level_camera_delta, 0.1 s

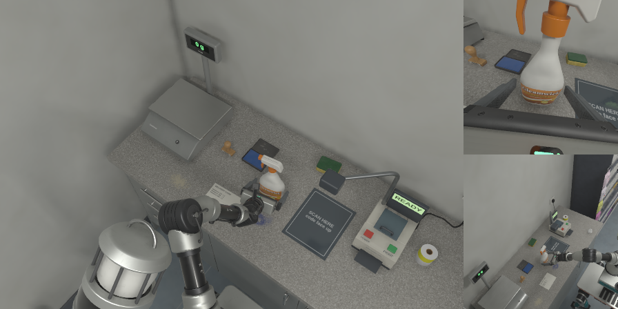R 73 1486 804, 37 59 71, 89 0 -46, 128. Camera 1566, -5 84 55, 100 6 0

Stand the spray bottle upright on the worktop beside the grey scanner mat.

R507506513500500500500
